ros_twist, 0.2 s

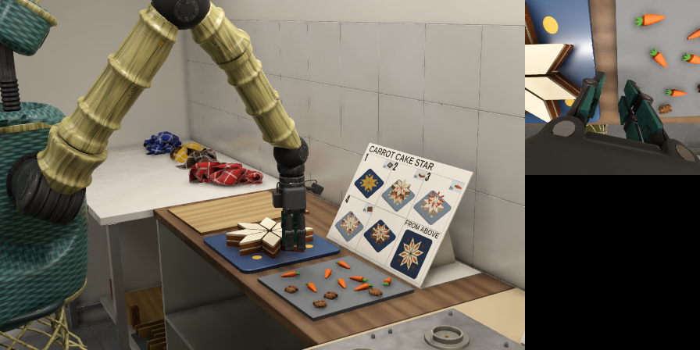R 623 -360 83, 1 1 -100, -39 -92 -1, 34. Base. Camera -272 -1744 677, 49 84 -25, 86 -51 -4

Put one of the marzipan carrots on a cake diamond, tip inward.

twist: {linear: {x: -0.126, y: -0.125, z: -0.058}, angular: {x: 0.01, y: 0.01, z: 0.08}}
gripper: {position: 0.034}
cmd_vel: {linear: {x: 0.000, y: 0.000}, angular: {z: 0.00}}
